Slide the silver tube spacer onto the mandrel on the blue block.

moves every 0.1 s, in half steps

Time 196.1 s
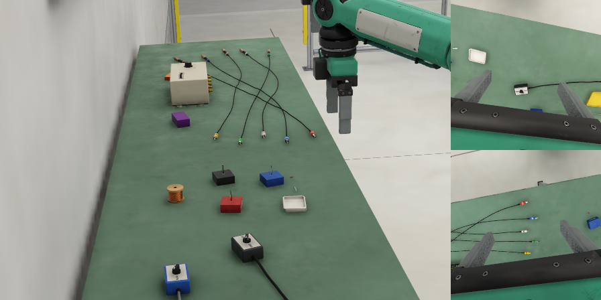C521 R556613736500600500505500400110e633571789 L548618584500600500504500400110e613578518

R501498499 L503498500500500500489
L500504514503494497500
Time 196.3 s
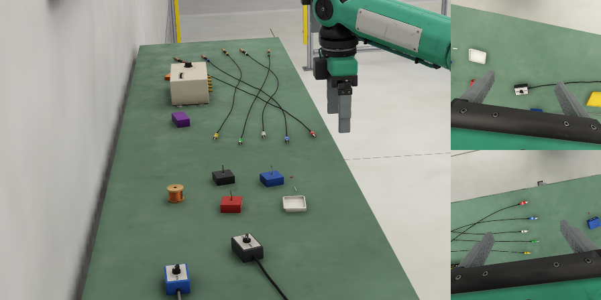C521 R556612736500600500505500400110e633571789 L548618584500600500505500400099e613578518

L494514537507486496487
L490524561511478492500
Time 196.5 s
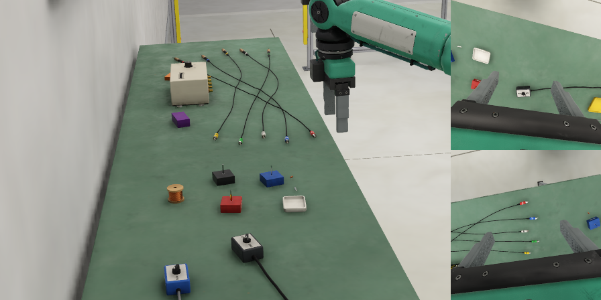C521 R556612736500600500505500400110e633571789 L547620589502600503511503401087e611579520

L487532580514472489489
L485536588516468487500
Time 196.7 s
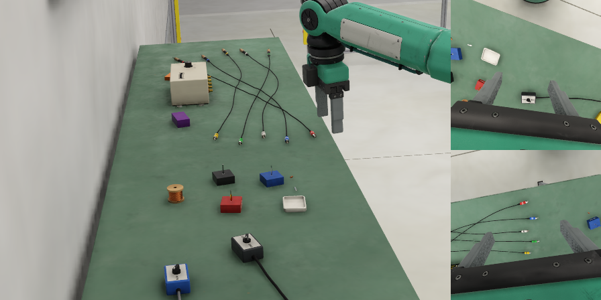C521 R556613736500600500505500400110e633571789 L545624598506599509522507403076e607581525

L487538586516466487489
L487536580517466489500
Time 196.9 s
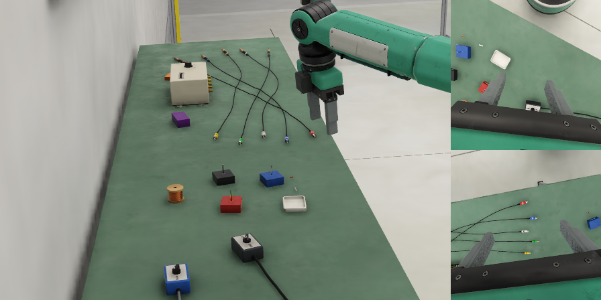C521 R556613736500600500505500400110e633571789 L543628607510598516535511407065e603584530

L485538576517466489489
L487538572517466489500e477532539
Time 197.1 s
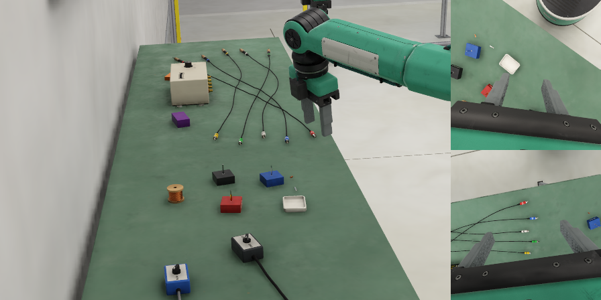C521 R556613736500600500505500400110e633571789 L542632615512597523547515413054e600588534

L488538571517466489489e481532535
L488538565517468489500e484530532
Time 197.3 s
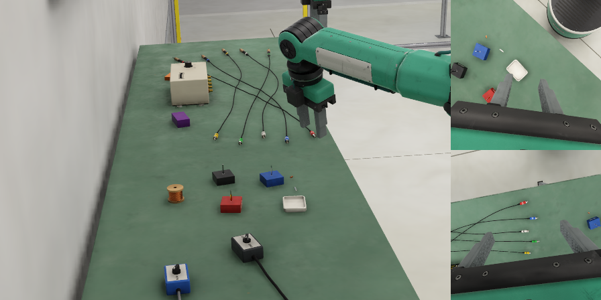C521 R556613736500600500505500400110e633570789 L540635621512595528555517418043e598590538

L490540561517468486488e486534531
R503496497 L488538556517466486500e488540528
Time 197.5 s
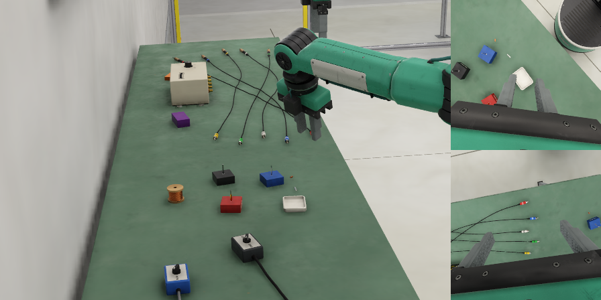C521 R556613736500600500505500400110e633571789 L539639628514593535565518426031e597594541

L490540555517466489500
L491540548517466489500
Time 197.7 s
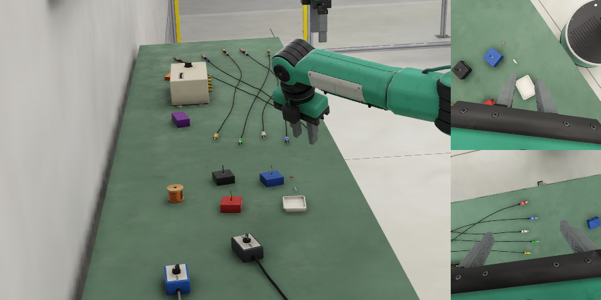C521 R556612736500600500505500400110e633571789 L537645636513589544577519439031e596598543

L491540545517466489500
L491540542517466489500
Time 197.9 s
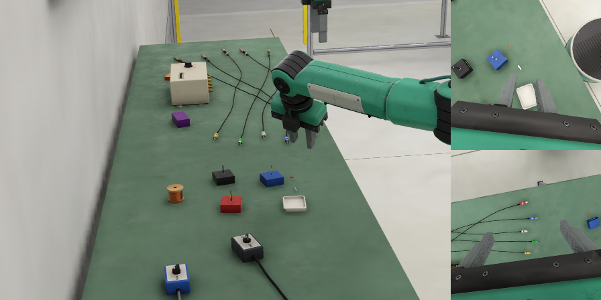C521 R556612736500600500505500400110e633571789 L536649641511585551585519450031e596602545

L493540538517466489500
L493540532516466487500
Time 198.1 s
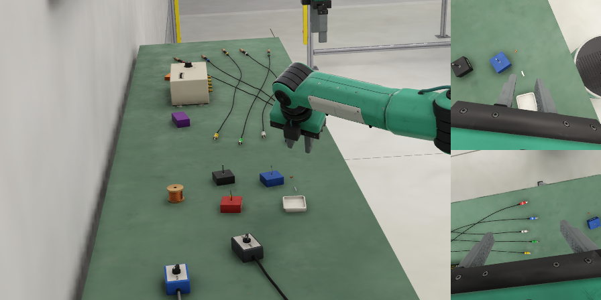C521 R556613736500600500505500400110e633571789 L535654645508582557591517462031e596607545

L494542531517466486500
L496542527518466487500
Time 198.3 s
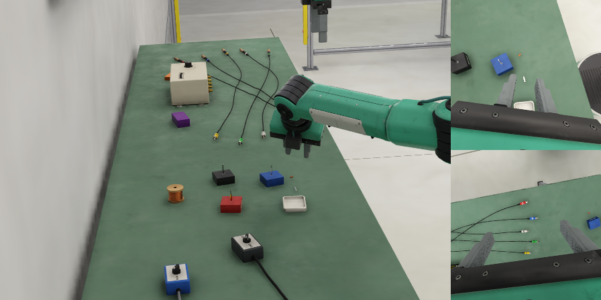C521 R556612736500600500505500400110e633571789 L534657647506579561595515472031e596611546

L496542521517466489500
L496542518517466489500
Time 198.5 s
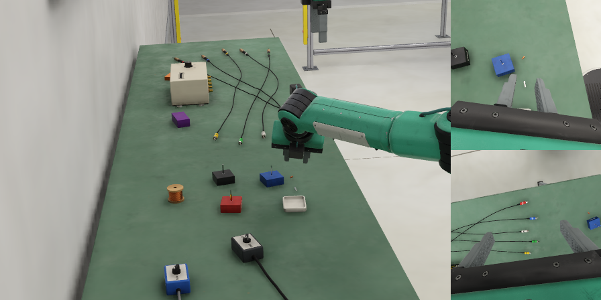C521 R556613736500600500505500400110e633571789 L533663650500574568599511488031e597615545

L496542516517468489500
L497542508516468487500
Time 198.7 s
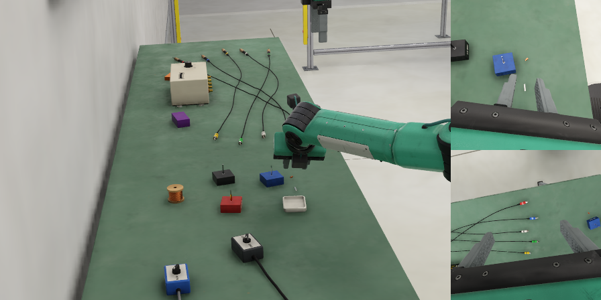C521 R556612736500600500505500400110e633571789 L533667652496569572600506500031e599620545

L497538506514470489500
L500536503511476492500
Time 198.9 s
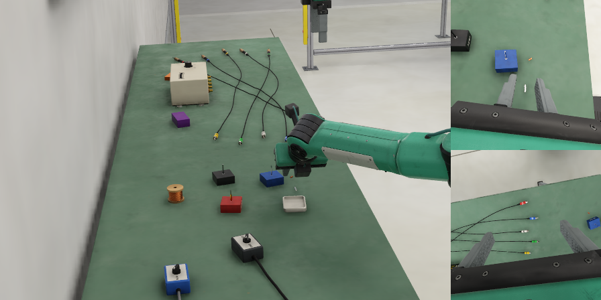C521 R556612736500600500505500400110e633571789 L532672653491566575599502511031e600623543

L503534503507486496500
L503524500504494499500
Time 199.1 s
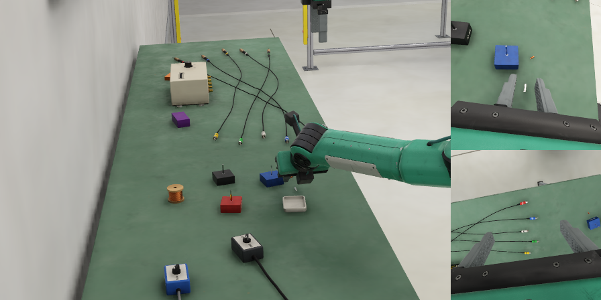C521 R556612736500600500505500400110e633571789 L532675653489565575599500515031e601626543

L501512499
L500500497500498500500
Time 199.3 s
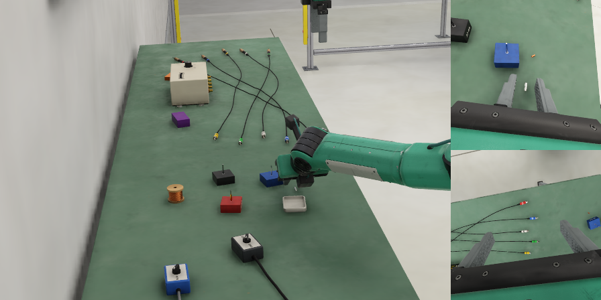C521 R556613736500600500505500400110e633571789 L532676653488564576599500516031e602627543

hold
hold
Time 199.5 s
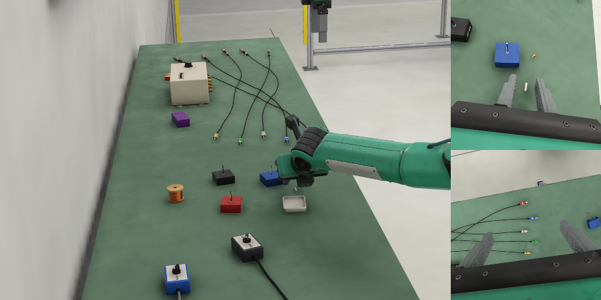C521 R556613736500600500505500400110e633571789 L532676653488564576599500516031e602627543

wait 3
L504496499
hold
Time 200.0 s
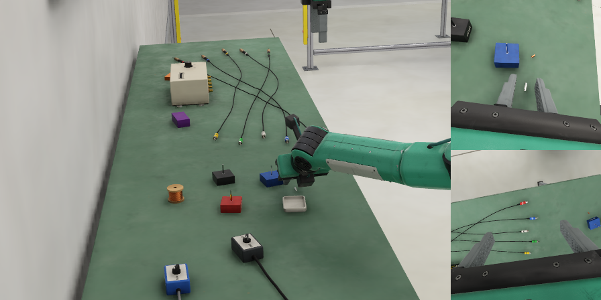C521 R556613736500600500505500400110e633571789 L532676653488564576599500516031e602627543

L503496497
hold
hold
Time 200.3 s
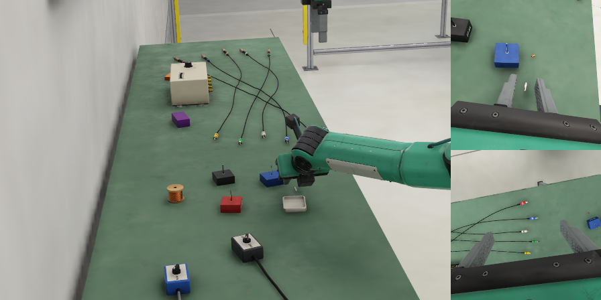C521 R556613736500600500505500400110e633571789 L532676653488564576599500516031e602627543

L503498500500500500484
L504500501
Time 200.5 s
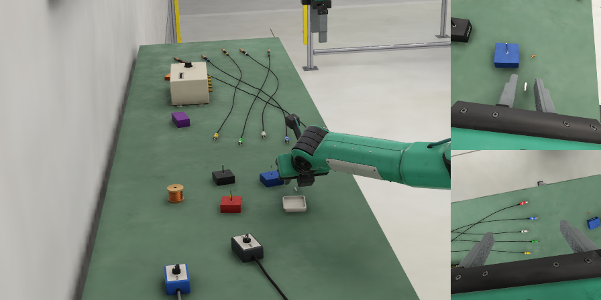C521 R556613736500600500505500400110e633571789 L532676653488565575599500516018e602627543

L506504503500502500500
L506506503
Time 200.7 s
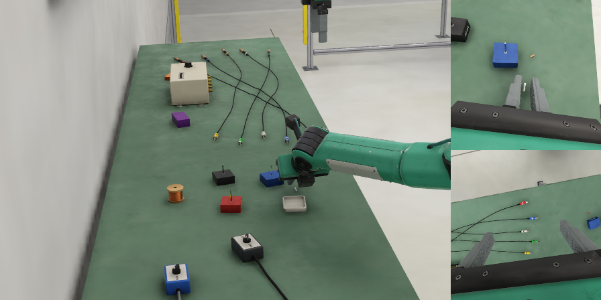C521 R556613736500600500505500400110e633571789 L533677654489565576599500515015e602627543

L503506503
L501508501
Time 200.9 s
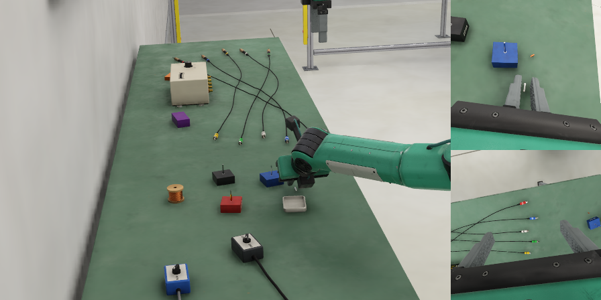C521 R556613736500600500505500400110e633571789 L533678654489565576599500515015e602628544

L503508500
L504506499501500501500
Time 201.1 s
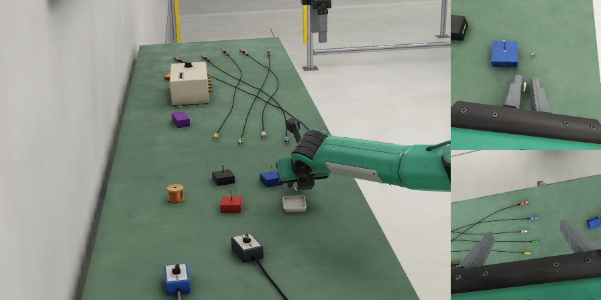C521 R556613736500600500505500400110e633571789 L533679654489564576599500515015e602628544

L504504499
L504502499
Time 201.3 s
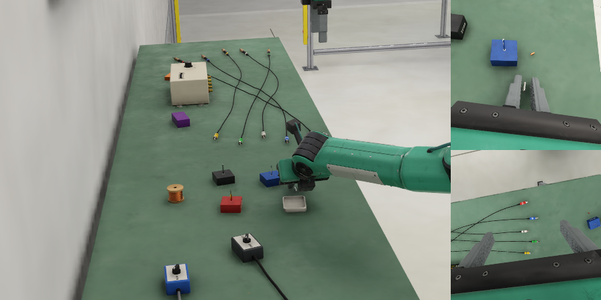C521 R556613736500600500505500400110e633571789 L533679654488564576599500515015e602629544

L501502499
L501502499
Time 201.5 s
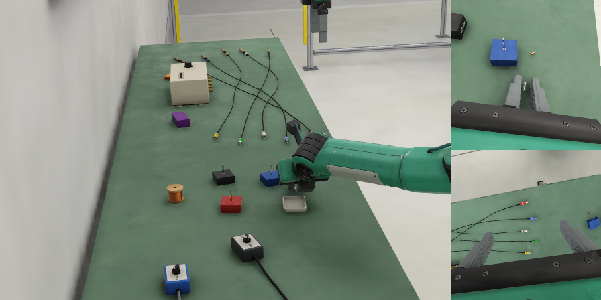C521 R556612736500600500505500400110e633571789 L533680654488564576599500515015e602629544

L501502499
hold
